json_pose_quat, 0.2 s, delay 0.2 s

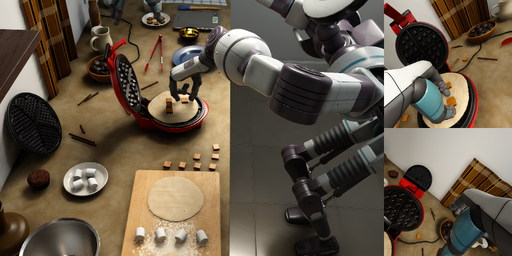R 798 -95 313, 0 0 -100, 100 0 0, 119, tips 21 -14 152, 30 130 154, 6 130 155. L 656 51 85, 2 0 -100, -100 -2 -2, 14, tips 21 -34 154, 23 -81 155, 9 -54 91. Camera 727 1212 999, -6 -74 -67, -100 9 0
{"right": {"position": [0.798, -0.095, 0.313], "rotation": [0.000, -0.707, -0.707, 0.000], "gripper": 0.119, "thumb": [0.021, -0.014, 0.152], "index": [0.030, 0.130, 0.154], "middle": [0.006, 0.130, 0.155]}, "left": {"position": [0.656, 0.051, 0.085], "rotation": [0.008, -0.712, 0.702, -0.009], "gripper": 0.014, "thumb": [0.021, -0.034, 0.154], "index": [0.023, -0.081, 0.155], "middle": [0.009, -0.054, 0.091]}}

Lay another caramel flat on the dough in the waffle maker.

{"left": {"position": [0.651, 0.091, 0.112], "rotation": [0.008, -0.698, 0.716, -0.009], "gripper": 0.013, "thumb": [0.021, -0.035, 0.154], "index": [0.023, -0.082, 0.155], "middle": [0.009, -0.054, 0.092]}}
